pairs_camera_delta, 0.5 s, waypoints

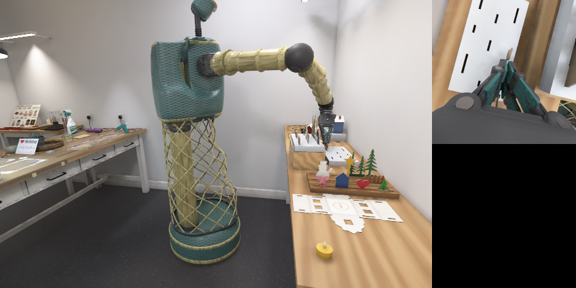R 624 -18 1280, -6 99 -15, -97 -2 25, 2. Base. Camera 434, -5 -96 -27

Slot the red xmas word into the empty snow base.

position x=+1 y=+2 z=-2 grip=-2 | base forward=+0 left=+0 turn_left=+0.0
